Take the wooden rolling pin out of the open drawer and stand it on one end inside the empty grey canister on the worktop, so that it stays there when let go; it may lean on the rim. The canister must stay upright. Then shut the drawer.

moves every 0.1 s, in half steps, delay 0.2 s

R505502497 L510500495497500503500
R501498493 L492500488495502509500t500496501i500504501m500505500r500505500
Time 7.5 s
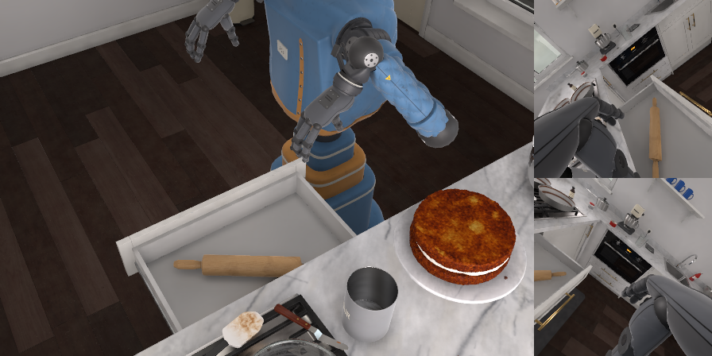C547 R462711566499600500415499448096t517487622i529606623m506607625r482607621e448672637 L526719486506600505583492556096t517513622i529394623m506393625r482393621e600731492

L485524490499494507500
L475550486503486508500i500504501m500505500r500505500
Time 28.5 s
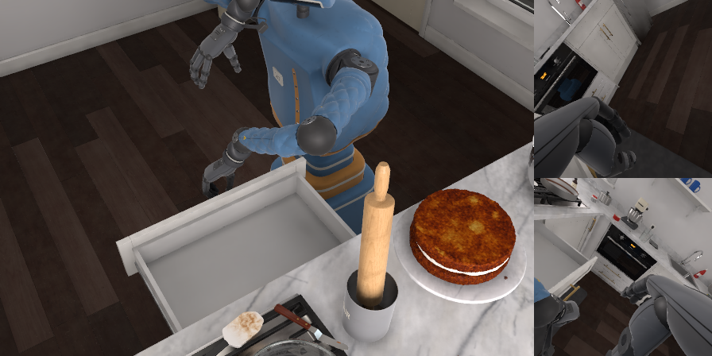C547 R462732565499600500415499448096t517487622i529606623m506607625r482607621e440698630 L459819537512599492599488503020t517472623i525435625m506435624r486435621e530730489

L513504482
L522506469
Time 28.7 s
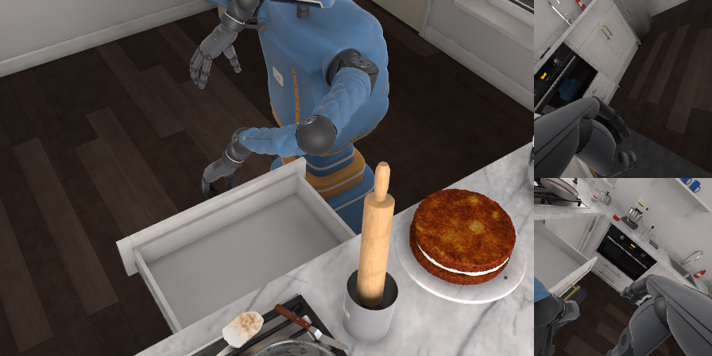C547 R462732565499600500415499448096t517487622i529606623m506607625r482607621e440698630 L459819537512599492599488503020t517472623i525435625m506435624r486435621e530730489

L526504461
L526502459
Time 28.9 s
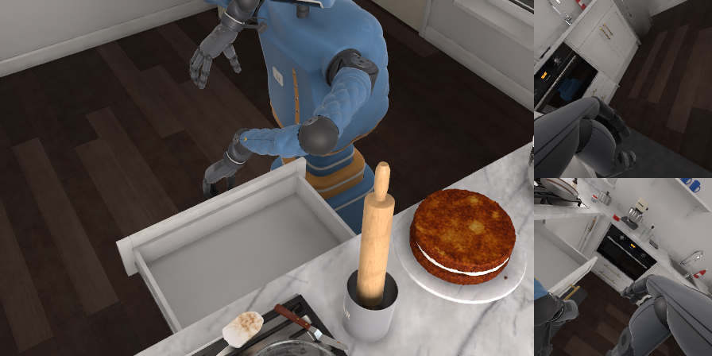C547 R462732566499600500415499448096t517487622i529606623m506607625r482607621e440698630 L460819535512599492599488504020t517472623i525435625m506435624r486435621e532730488

L531504450
L536506441498498499500t495504501
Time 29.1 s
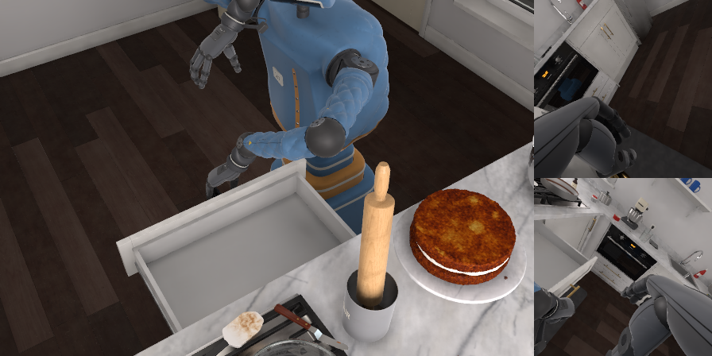C547 R462732566499600500415499448096t517487622i529606623m506607625r482607621e440698630 L463819532511599492599489503017t520469623i525435625m506435624r486435621e535730487

L544506425495494496500
L553508411492488493500t494505501e507468504
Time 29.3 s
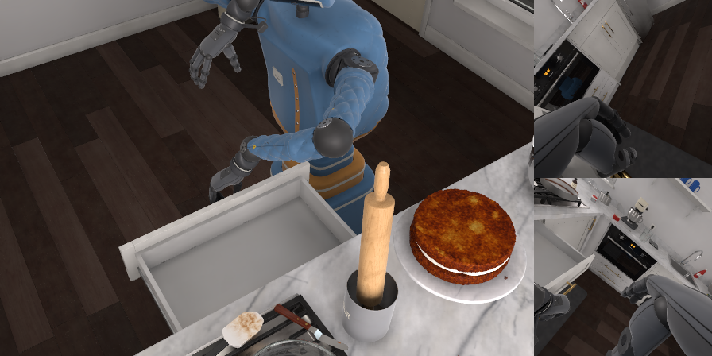C547 R462732566499600500415499448096t517487622i529606623m506607625r482607621e440698630 L467819526512599492599488504017t520469623i525435625m506435624r486435621e543729485

L557510404488480489500e495462509
L559510402485474487500t495505501
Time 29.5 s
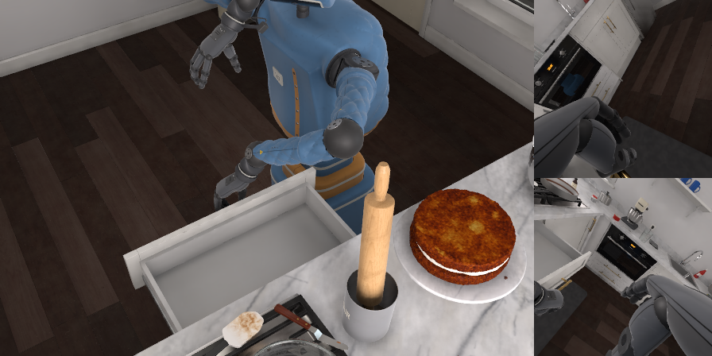C547 R462732565499600500415499448096t517487622i529606623m506607625r482607621e440698630 L470819519514599490599487507017t519469623i525435625m506435624r486435621e546729484

R503498497 L553510408482470487500
L551512411481468486500t501500500
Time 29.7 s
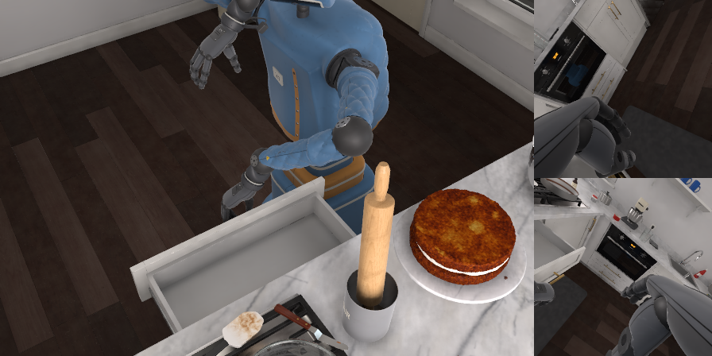C547 R462732565499600500415499448096t517487622i529606623m506607625r482607621e440697631 L478820507520597486597483518021t515473624i525435625m506435624r486433621e553726483

L548510417479468484500t502498499r500502500
L550508419478468486500t503497499r500503500
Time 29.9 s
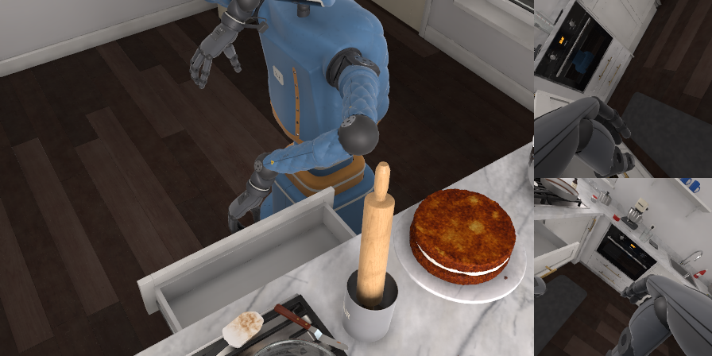C547 R462732566499600500415499448096t517487622i529606623m506607625r482607621e440698631 L483821498527595481593480530022t514474624i525435625m506435624r486433621e555725483

L551510414478468489500r500503499
L556510408477470490500
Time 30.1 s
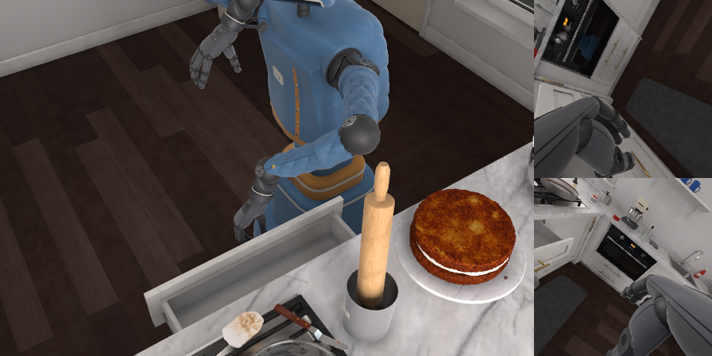C547 R462732566499600500415499448096t517487622i529606623m506607625r482607621e440698631 L487821492532592478589478539021t515473624i525435625m506435624r486433621e555725483

L560508404480474493500r500504499
L560506401483480496500
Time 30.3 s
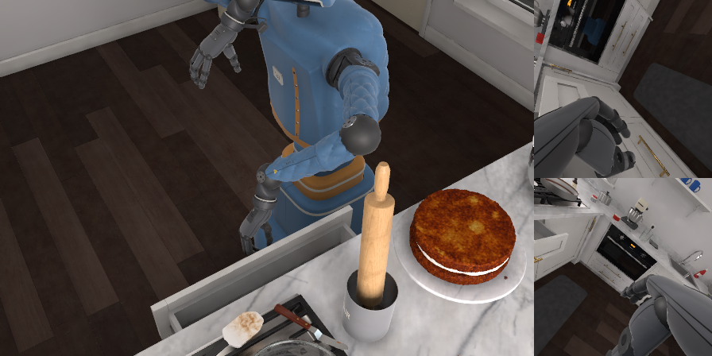C547 R462732566499600500415499448096t517487622i529606623m506607625r482607621e440698631 L494822481540588474582478552020t517472623i525435625m506435624r486434621e556726483

L559504405490486496500
L554502414
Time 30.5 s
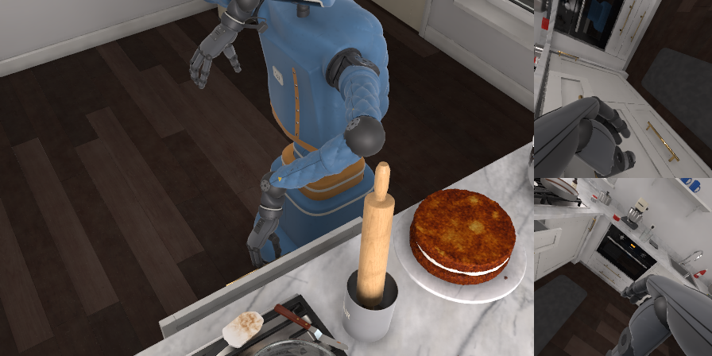C547 R462732565499600500415499448096t517487622i529606623m506607625r482607621e440698631 L500823471544585471578479559020t517471623i525435625m506435624r486434621e560726483

L542502431499496502500
L533502444
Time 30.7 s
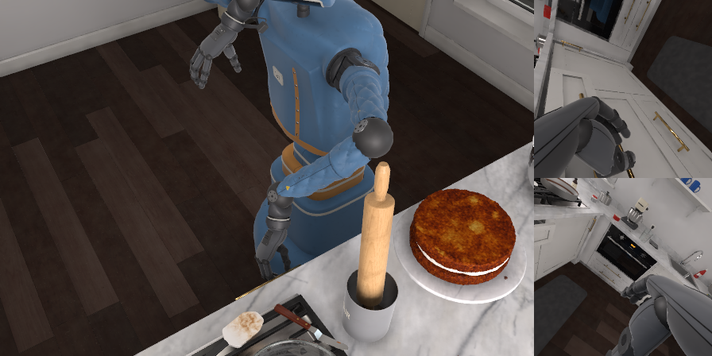C547 R462732566499600500415499448096t517487622i529606623m506607625r482607621e440698631 L505823464546584471577479561019t517471623i525435625m506435624r486435621e562727483

L523502459
L518502468499498502500
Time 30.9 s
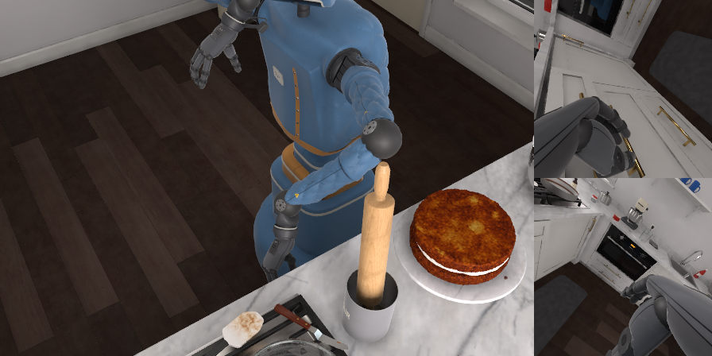C547 R462732566499600500415499448096t517487622i529606623m506607625r482607621e440698631 L510823456546584471576480561019t517471623i525435625m506435624r486436621e569728483

L512502474e496488502
L511502478r500499500
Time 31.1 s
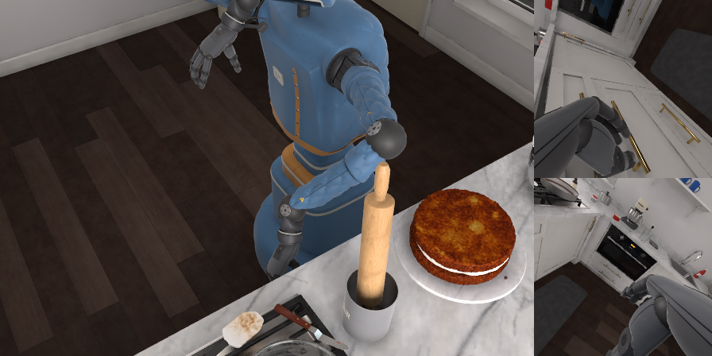C547 R462732566499600500415499448096t517487622i529606623m506607625r482607621e440698631 L512823453546584471576480561019t517471623i525435625m506435624r486436621e571728483

L507502482
L503502487
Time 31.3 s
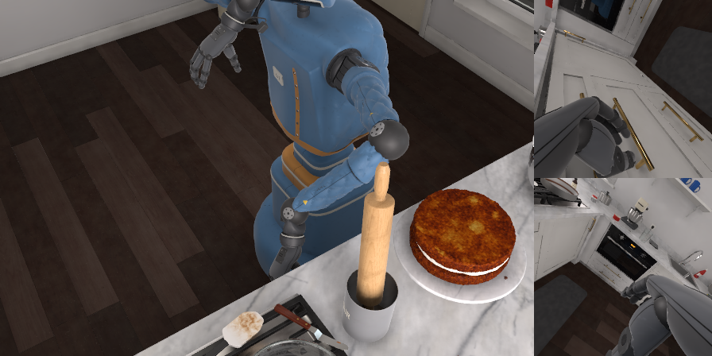C547 R462732565499600500415499448096t517487622i529606623m506607625r482607621e440698631 L513823450546584471576480562019t517471623i525435625m506435624r486436621e572729483

L502504491r500499500
Lr500498501
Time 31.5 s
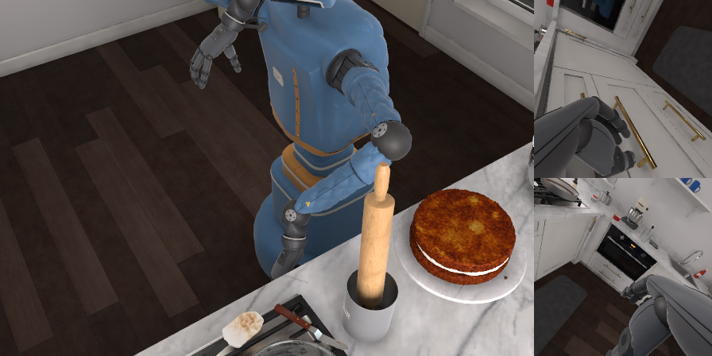C547 R462732566499600500415499448096t517487622i529606623m506607625r482607621e440698631 L513823450545584471576480562019t517471623i525435625m506435624r486436620e573730483

hold
Lr500497501
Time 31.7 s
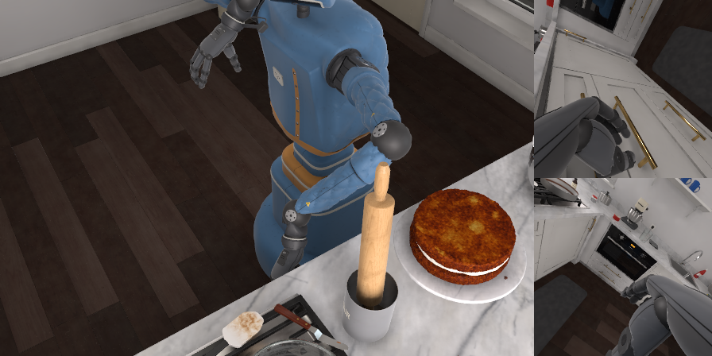C547 R462732566499600500415499448096t517487622i529606623m506607625r482607621e440698631 L513823450545584470576481561019t517471623i525435625m506435624r486436621e573730483

L501504496
L491502511r500497500
L478498531t500503500i500496500m500496500r499494500
L464488553t500509500i501491500m500491500r499490500
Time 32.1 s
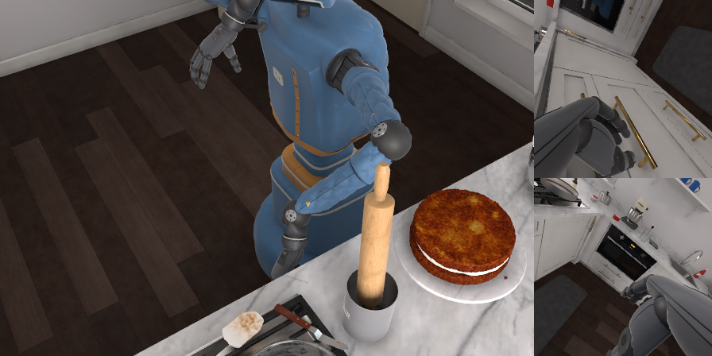C547 R462732566499600500415499448096t517487622i529606623m506607625r482607621e440698631 L514823450545584470576481562019t517471623i525435625m506435624r486436621e573730483

L458478564t500510500i501490500m500490500
L459472562
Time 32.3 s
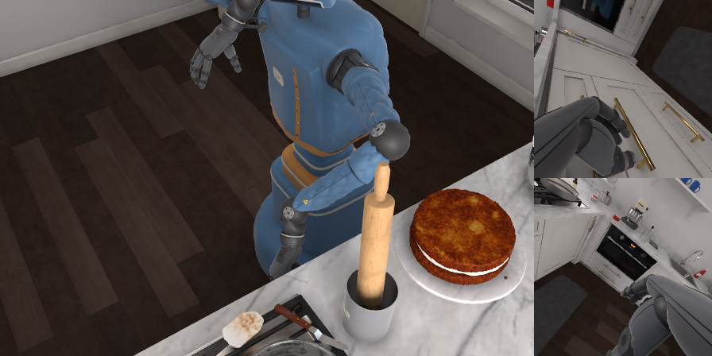C547 R462732565499600500415499448096t517487622i529606623m506607625r482607621e440698631 L511822454546584470576481562022t517473623i525434625m506434624r486432621e570728483

L464468553
L473472540
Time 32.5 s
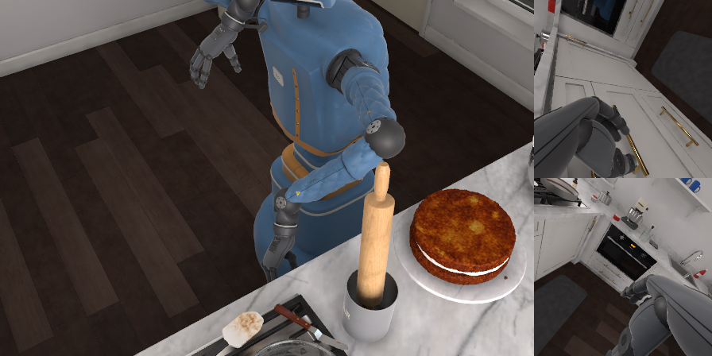C547 R462732566499600500415499448096t517487622i529606623m506607625r482607621e440698631 L507820460545584470576481562033t517478623i526428625m506428624r485426621e568727483

L482480527
L491490511
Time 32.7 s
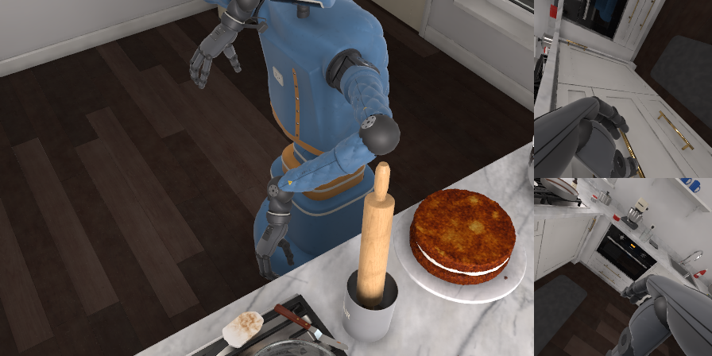C547 R462732566499600500415499448096t517487622i529606623m506607625r482607621e440698631 L503816466545584470576481562039t517481623i526425625m506425624r485425621e565724483

hold
hold
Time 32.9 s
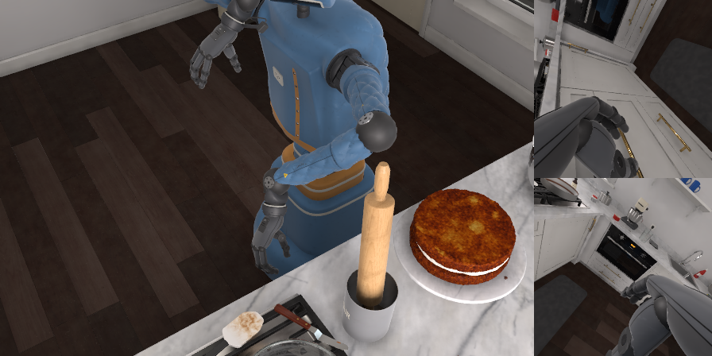C547 R462732566499600500415499448096t517487622i529606623m506607625r482607621e440698631 L500813470545584470576481562040t517481623i526425625m506425624r485425621e563722484

hold
hold
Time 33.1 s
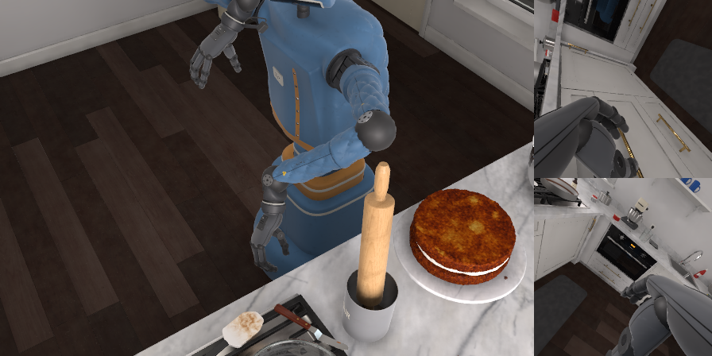C547 R462732566499600500415499448096t517487622i529606623m506607625r482607621e440698631 L500813470545584471576481562040t517481623i526425625m506425624r485425621e563722484

L500502497
L498502499
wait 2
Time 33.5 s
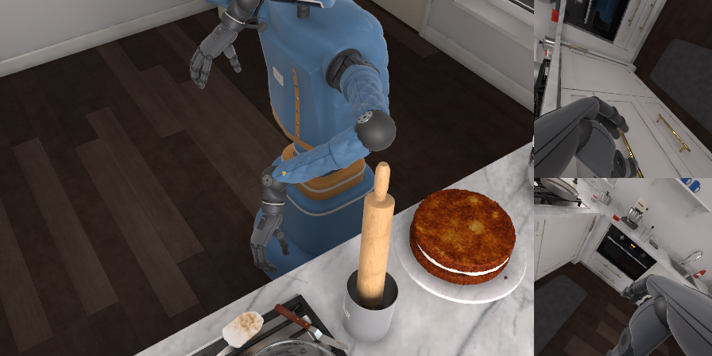C547 R462732566499600500415499448096t517487622i529606623m506607625r482607621e440698631 L500813470545584471576481562040t517481623i526425625m506425624r485425621e563722484

hold
hold
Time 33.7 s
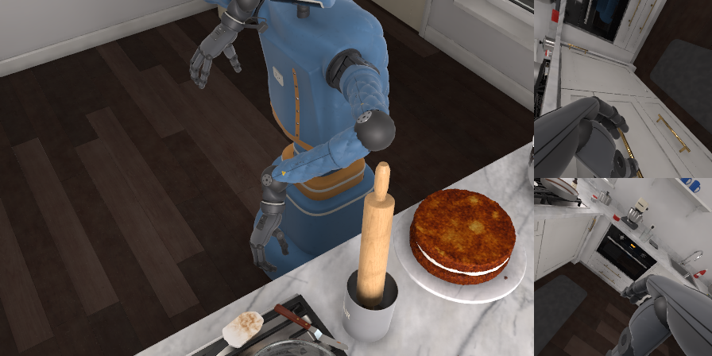C547 R462732566499600500415499448096t517487622i529606623m506607625r482607621e440698631 L500813470545584471576481562040t517482623i526425625m506425624r485425621e563722484

hold
hold
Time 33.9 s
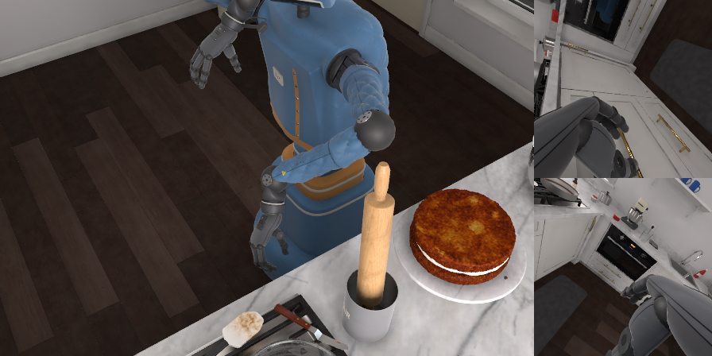C547 R462732566499600500415499448096t517487622i529606623m506607625r482607621e440698631 L500813470545584471576481562040t517482623i526425625m506425624r485425621e563722484

hold
hold
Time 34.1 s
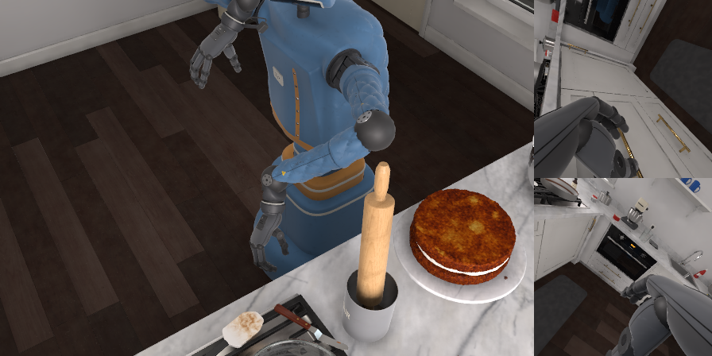C547 R462732566499600500415499448096t517487622i529606623m506607625r482607621e440698631 L500813470545584471576481562040t517482623i526425625m506425624r485425621e563722484

hold
hold
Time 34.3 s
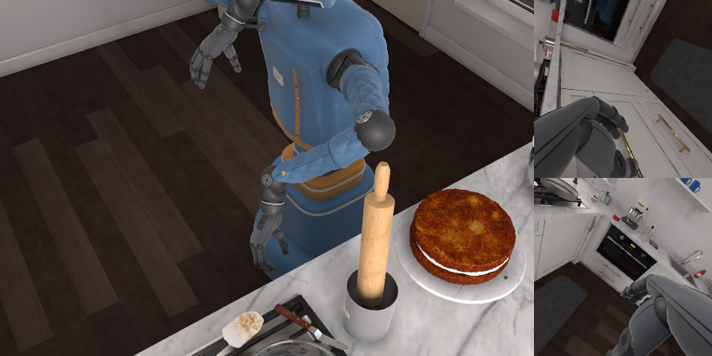C547 R462732566499600500415499448096t517487622i529606623m506607625r482607621e440698631 L500813470545584471576481562040t517482623i526425625m506425624r485425621e563722484

done
